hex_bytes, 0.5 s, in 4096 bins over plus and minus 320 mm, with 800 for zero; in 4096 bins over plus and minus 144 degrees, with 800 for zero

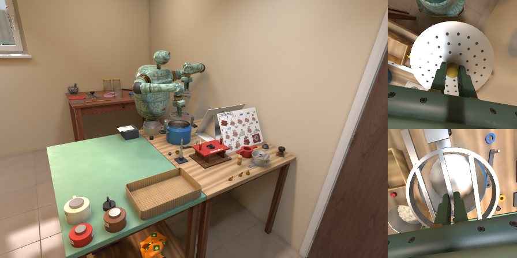R -73 560 1594, 10 99 7, 58 0 -81, 7. L -41 479 2103, 0 100 0, 64 0 77, 21. Base. Camera 782, 3 39 92, 100 -6 0

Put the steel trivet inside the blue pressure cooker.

7CC7E79F58007FF805FFE800800800800800800FFF800800800
